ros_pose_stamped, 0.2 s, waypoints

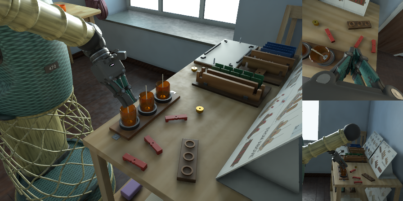R 552 -1 911, 63 -8 -77, -12 -99 0, 2. Camera 954 -481 1343, -45 68 -57, 85 53 -4
pose: {position: {x: 0.5519, y: -0.0013, z: 0.9111}, orientation: {x: 0.940, y: -0.058, z: 0.337, w: 0.019}}
gripper: {position: 0.0017}

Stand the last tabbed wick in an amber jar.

pose: {position: {x: 0.5519, y: -0.0009, z: 0.9109}, orientation: {x: 0.941, y: -0.053, z: 0.335, w: 0.019}}
gripper: {position: 0.0188}
